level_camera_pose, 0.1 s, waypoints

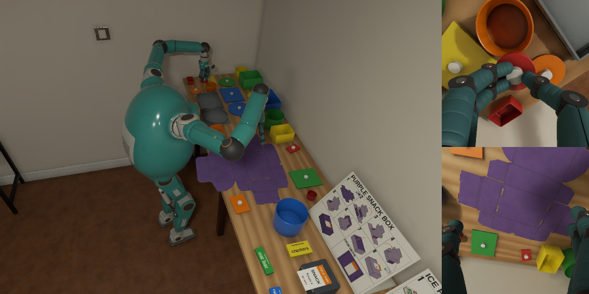R 208 939 1082, 0 100 0, -50 0 87, 126, tips 0 -75 146, 12 74 147, -12 74 147. L -59 1153 1907, 0 100 0, -50 0 -87, 10, tips 0 16 145, 12 -11 146, -12 -12 146. Base. Camera 1241, 4 69 72, 100 -5 0
R552735520500600500450500587126t500500500i500500500m500500500 L485788727500600500450500413010t500500500i500500500m500500500 B500500500

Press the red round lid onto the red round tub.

L488788724500600500432500427000t500477489i500517492m500518492
